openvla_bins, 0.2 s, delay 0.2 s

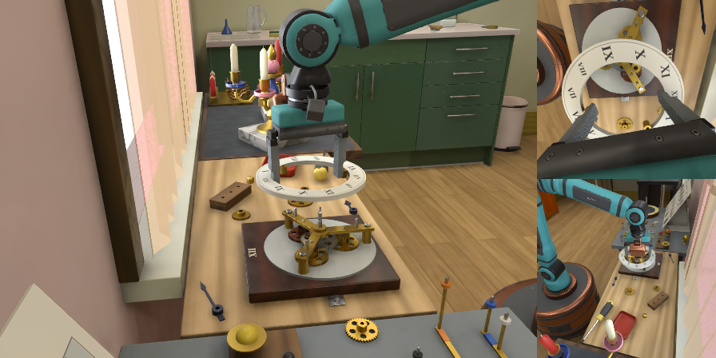R 67 -8 763, 3 92 39, -96 14 -25, 104. Camera 417, -3 -92 -39

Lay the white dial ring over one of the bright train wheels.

124 120 161 127 108 120 249
